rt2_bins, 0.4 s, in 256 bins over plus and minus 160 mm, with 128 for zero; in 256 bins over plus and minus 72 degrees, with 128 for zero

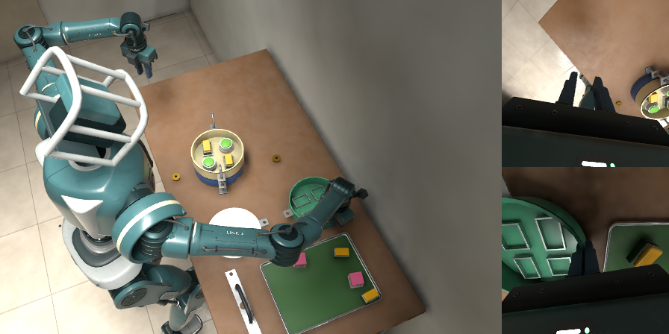R 558 -368 33, -1 -1 -100, -7 -100 1, 2. L 365 398 227, 0 -1 -100, 41 -91 0, 28. Base. Camera -53 -742 1435, 32 42 -85, 78 -62 -1

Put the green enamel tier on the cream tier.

0 126 144 186 128 128 135 255 128 128 128 128 128 128 191 128 128 128
